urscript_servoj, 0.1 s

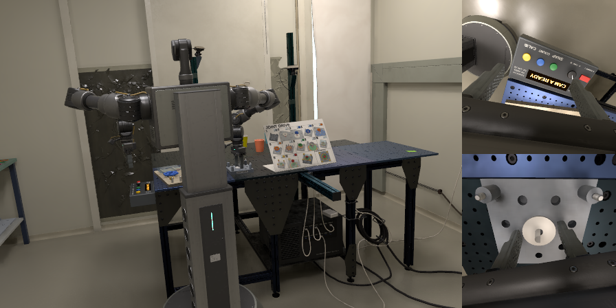R joints 84 54 -115 109 -63 -12 47, 431 -380 35, 0 0 -100, 100 9 0, 56. L joints 102 40 -117 128 -69 -4 85, 413 265 148, 0 0 -100, 100 0 0, 102. Torso joints 781. Base. Camera -1632 426 574, 92 -34 -20, -36 -93 -7
servoj([1.4691, 0.9396, -2.0001, 1.8990, -1.1031, -0.2175, 0.8279]) # right
rq_move(126) # right
servoj([1.7820, 0.6907, -2.0372, 2.2329, -1.2100, -0.0694, 1.4911]) # left
rq_move(20) # left
set_torso([0.781])
set_base([0.000, 0.000, 0.0000])

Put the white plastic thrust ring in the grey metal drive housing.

rq_move(110) # right
